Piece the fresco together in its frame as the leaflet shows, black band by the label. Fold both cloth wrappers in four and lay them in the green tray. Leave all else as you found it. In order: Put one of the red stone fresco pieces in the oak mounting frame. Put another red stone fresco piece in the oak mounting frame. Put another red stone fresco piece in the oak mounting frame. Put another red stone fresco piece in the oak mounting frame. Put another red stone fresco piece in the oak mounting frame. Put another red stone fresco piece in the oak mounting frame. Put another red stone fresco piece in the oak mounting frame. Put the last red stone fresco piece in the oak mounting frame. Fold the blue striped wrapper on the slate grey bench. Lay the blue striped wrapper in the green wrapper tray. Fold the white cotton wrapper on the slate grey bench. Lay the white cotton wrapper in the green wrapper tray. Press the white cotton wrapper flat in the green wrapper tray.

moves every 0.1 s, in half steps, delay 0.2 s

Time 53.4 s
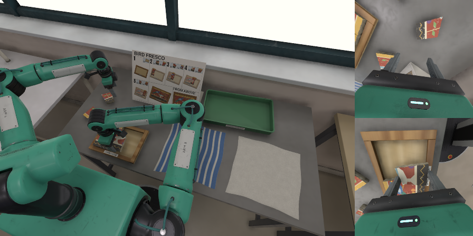C556 R417694343499600500484500401075e511642348 L402685423500600500481500598074e324616373

hold
R502498498
R504502499
R504508499498500498500
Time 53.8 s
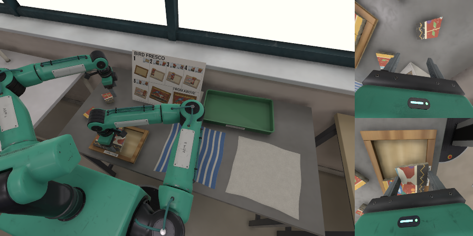C556 R417694343499600500484500401075e511642348 L402685423500600500481500598074e324616373

R504514499
R502518498
R503516496
R501514496
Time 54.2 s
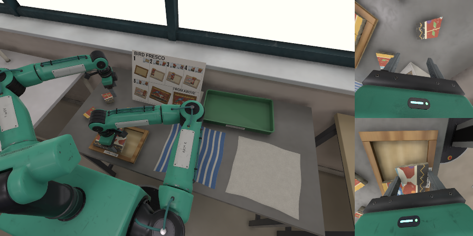C556 R418697343500600499484499401075e511643348 L402685423500600500481500598074e324616373

R500512498
R500512498
R501512496
R497510495
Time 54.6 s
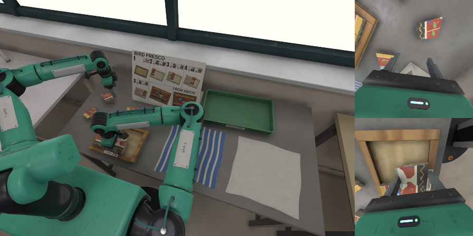C556 R418701343500600499484499401075e511645348 L402685423500600500481500598074e324616373

R497508495
R497506495
hold
R500500498
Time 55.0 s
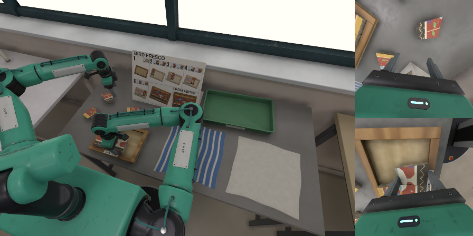C556 R417703343500600499484499401075e510647348 L402685423500600500481500598074e324616373

hold
hold
R500498498
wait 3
R500498498500500500510 L507498491
R500496498500500500509 L512500486
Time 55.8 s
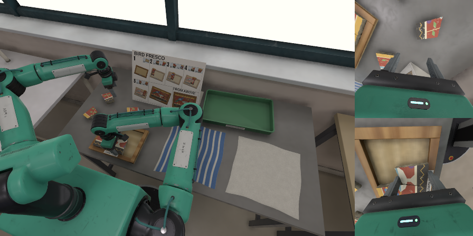C556 R417703343500600499484499401075e510647348 L402685423500600500481500598074e324616373

R503488496 L521502479
R505476497 L528502472
R519460495 L536504465
R539448494500502500494 L543508458
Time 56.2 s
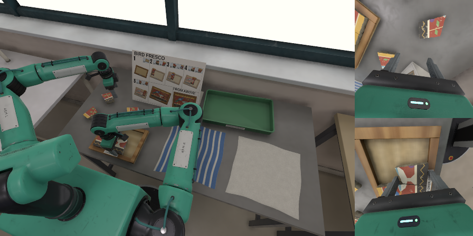C556 R417701343500600499484499401084e510645348 L405686420500600500481500598074e326616374

R574458489 L552512451e530494513
R607476486500504500495 L557514444e536492514
R624486482 L554514448e536494514
R622488482500504500495 L545514454e532500513
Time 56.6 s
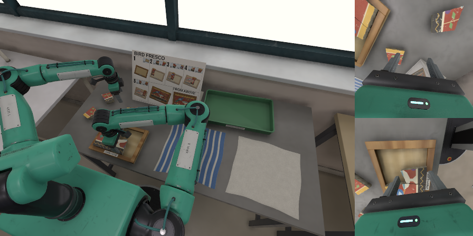C556 R425693342500600499483499401078e518642346 L413688412500600500481500598074e330615376

R620488482500504498500 L536512463e529500510
R622490482500504498495 L529512470
R624490482500504500500 L524508477
R624490480498504500495 L517504482
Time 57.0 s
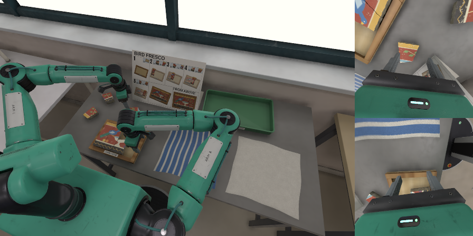C556 R451691339500600500480500402068e544641333 L424691403500600500481500598074e336614378

R622490480498504498500
R622490482500504498496e587498382
R622492484500506498500e582500373 L500498498
R622492482500506500495e566502368
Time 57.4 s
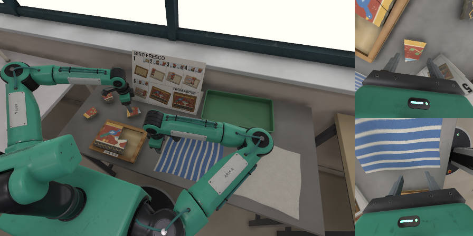C556 R478689336500600500478500403058e567642312 L427692400500600500481500598074e339614379

R620492484498504500500e554506373 Le502500500
R622492484498504498495e543506375
R622492484500504498500e533502376
R614496483500504498497
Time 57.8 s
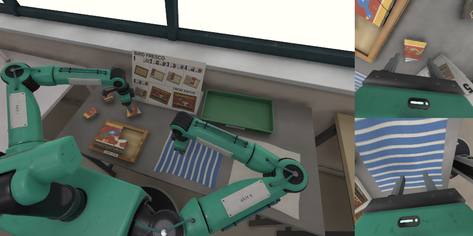C556 R504687333499600500474500403049e583643284 L427693399500600500481500598074e339615379

R601494485500504498500
R583496488
R558496493500502500500
R535498495
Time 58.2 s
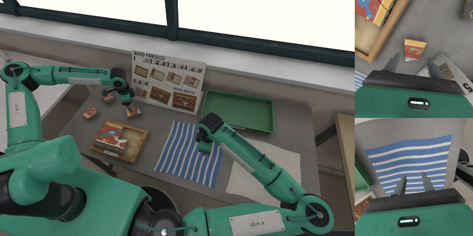C556 R529686331500600500471500404041e588643259 L428692399500600500481500598074e339614379

R514498498
R502498498
hold
hold
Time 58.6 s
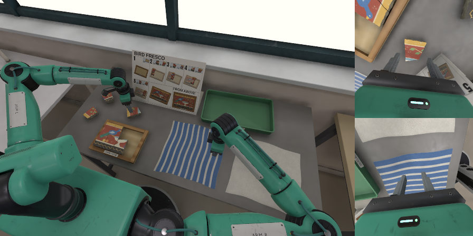C556 R538686330499600500470500404041e589644252 L428692399500600500481500598074e339614379

hold
hold
R494498499
R494498501
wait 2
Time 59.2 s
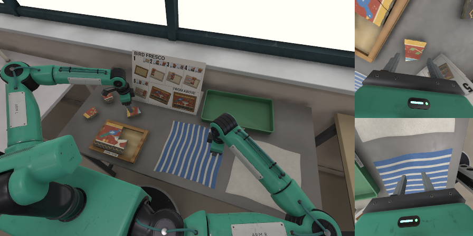C556 R537686330500600500471500404041e589644252 L428692399500600500481500598074e340614379

hold
L498510498
R498498498 L498524498500500498497
L501544496
L501554496
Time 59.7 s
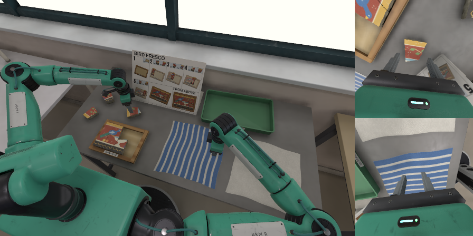C556 R537686330500600500471500404041e589644253 L428694399500600500481500598074e340614379

L501548496
L498532498
L498514498502500500496
hold
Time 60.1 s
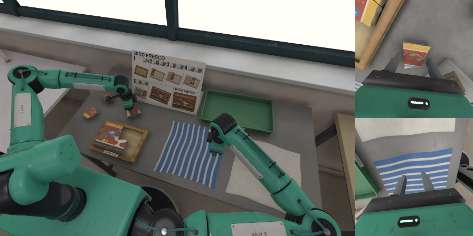C556 R537686330500600500471500404041e589644253 L428705399500600500481500598071e341620382

L498498498500500500496
hold
L498498500500500500496
hold
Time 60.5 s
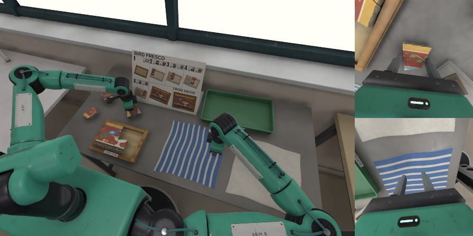C556 R537686330500600500471500404041e589644253 L428705399500600500481500598064e341620382

L498498500500500500496
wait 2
L498496498
L498488498e502490498
L498474498
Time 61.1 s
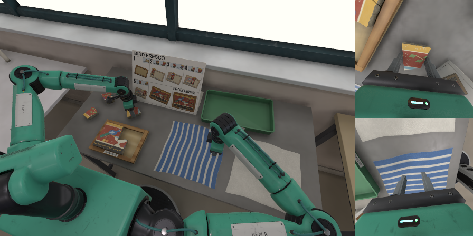C556 R537686330500600500471500404041e589644253 L428705399500600500481500598061e341620382

L498450498500504500500
L497434491500512500500
L496444471500540500500e491478491
L495464451502572502500e491486493
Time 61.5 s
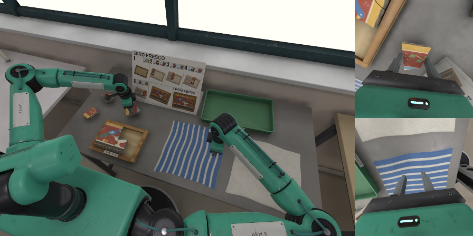C556 R537686330500600500471500404041e589644253 L428698399500600500483500599061e340618381

L493480440501590504500e494498497
L491490438499596504500e496500497
L491496436497596506500e500500500
L491498436497598506500e500506502
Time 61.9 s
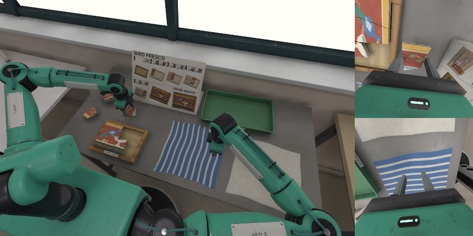C556 R537686330500600500470500404041e589644253 L427691389499600501535500593061e338614379

L491500436497598506500e501508504
L491502438497596504500e506506503
L491502436497596504500e508504503
L491502438495592505500e509506505
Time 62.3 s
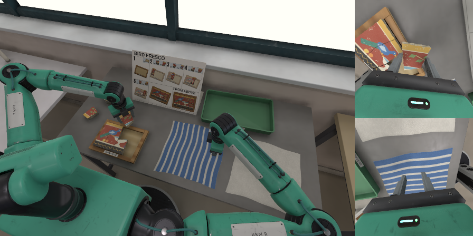C556 R537686330500600500470500404041e589644253 L426691375496600501588503547061e337615379

L494502446495580505500e513504506
L494502457495564503500
L495502469498546502500
L495500481498528502500
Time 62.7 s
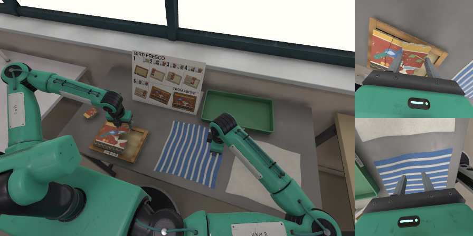C556 R537686330500600500471500404041e589644253 L425692362493600501598507480061e340616380

L497498491500512502500
L499498496500504500500
hold
L498498500
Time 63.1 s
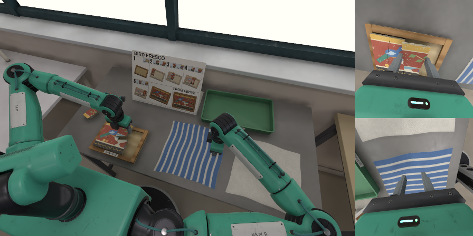C556 R537686330500600500471500404041e589644253 L424693360492600501594508467061e340616380

hold
hold
L502504500
L504512501502502498500
L504518501
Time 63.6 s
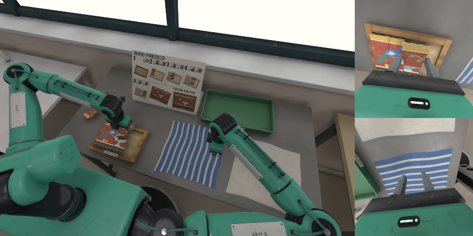C556 R537686330500600500471500404041e589644253 L424693360493600501594507467061e340616380

L500518498
L499516496
L497514495
L497512495
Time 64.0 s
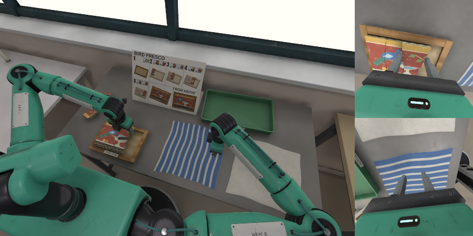C556 R537686330500600500471500404041e589644253 L425697360493600502594507466061e342618381

L496512497
L496512499
L494510499
L496506499
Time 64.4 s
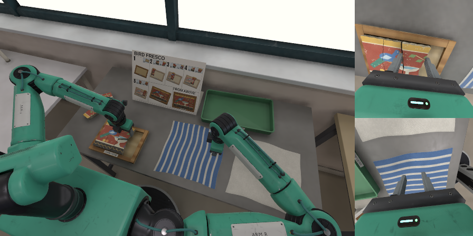C556 R537686330500600500471500404041e589644253 L425700360493600502594507466061e342621382

L496504501
hold
hold
hold
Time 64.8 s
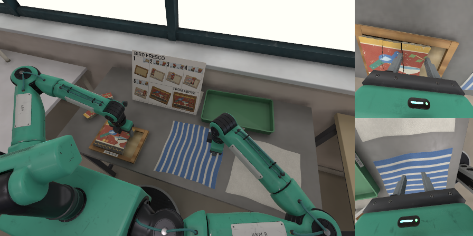C556 R537686330500600500471500404041e589644253 L424702360493600502594507466061e342622382

L498498498500500500510
L498498498500500500509
hold
hold
L498494500e500490498
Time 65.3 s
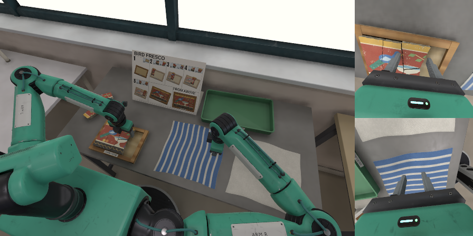C556 R537686330500600500471500404041e589644253 L424702360493600502594507466070e341622382

L498482498
L495466505500492500500
L487452516500480500500
L474456541502462498504
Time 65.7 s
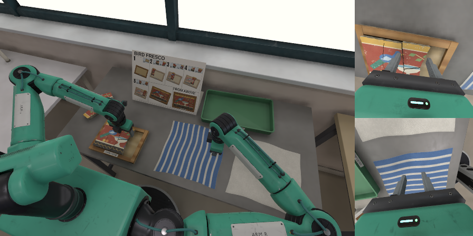C556 R537686330500600500471500404041e589644253 L424700360494600502594507466070e341620382

L458474564505438497500
L447488583505420495503e431504471
L444494589503414494500e435508472
L446494587503414496503e445510476
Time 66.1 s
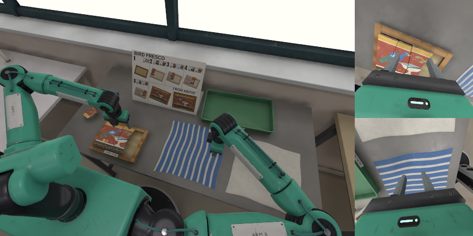C556 R537686330499600500471500404041e589644253 L419692368494600502600506494074e332618378

L446494589503414496500e453510477
L446496589505414497503e461510480
L446498587503414496500e468510483
L446498587503414496503e474510486
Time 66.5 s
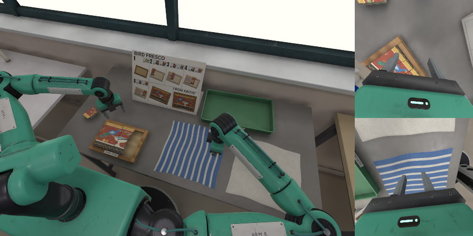C556 R537686330500600500471500404041e589644253 L408691387496600500584503555080e319619372

L448500587502416498500e483508491
L446500587502414498503e489506494
L449502585500416498500e492506497
L452502580501422496500e498504500
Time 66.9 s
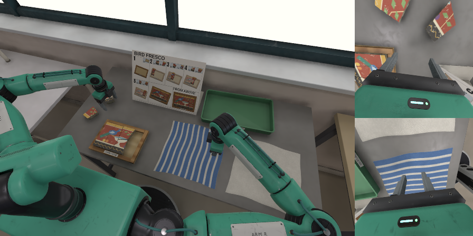C556 R537686330500600500471500404041e589644253 L396691406498600500534501594086e313621368

L459502569500434498500e503506505
L468500550502450498500e505504505
L479500531502468500500
L489498517502482500503
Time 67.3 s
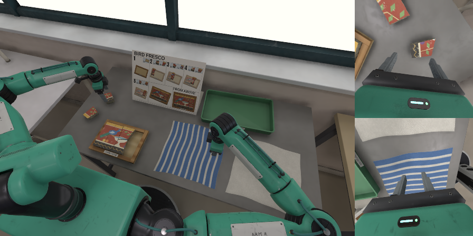C556 R537686330500600500471500404041e589644253 L385692425500600499473501596089e312623368

hold
hold
L498498498500500500500
hold
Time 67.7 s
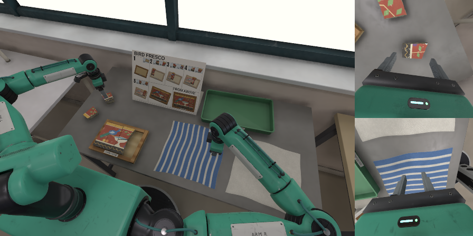C556 R537686330500600500471500404041e589644253 L383693428500600500462500592092e313623368

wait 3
L500498498
L502498498
hold
hold
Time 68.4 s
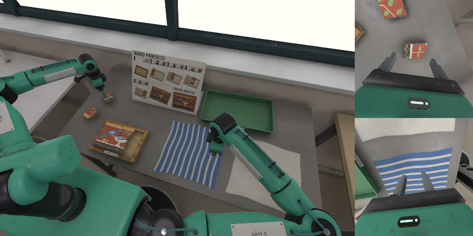C556 R537686330500600500471500404041e589644253 L383692428500600500462500592092e313623368

hold
L501510496
L503526496500500500496
L503546496500502500500
L503556496
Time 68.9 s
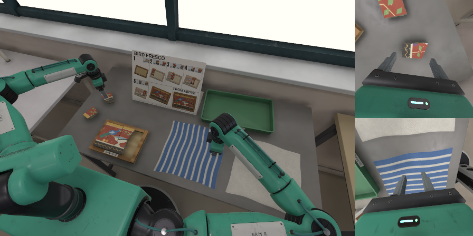C556 R537686330500600500471500404041e589644253 L383694428500600500462500592092e313624369

L501550496
L500534498500500498496
L500514498
L500504498502500500496
